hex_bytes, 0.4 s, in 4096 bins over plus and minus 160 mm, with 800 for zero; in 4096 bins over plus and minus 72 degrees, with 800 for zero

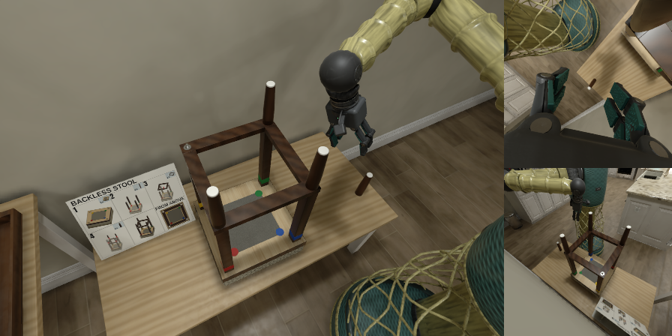R 277 563 509, 37 93 -3, -72 31 62, 73. Base. Camera 1181, 1 80 60, 100 -1 0

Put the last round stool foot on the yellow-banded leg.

6CE89E9F182F7B264759A800800800
